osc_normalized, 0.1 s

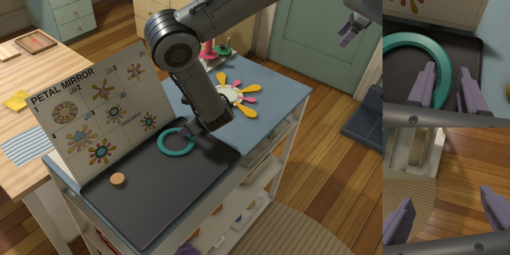R 404 -342 136, 22 29 -93, 74 -67 -3, 94. L 279 437 26, 57 25 -78, 40 -92 0, 34. Base. Camera -431 747 813, 64 -30 -71, -42 -91 0

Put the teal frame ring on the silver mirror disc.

[0.000, 0.000, 0.000, 0.000, 0.000, 0.000, -1.00, 0.000, 0.000, 0.000, 0.000, 0.000, 0.000, 0.75, 0.000, 0.000, 0.000]
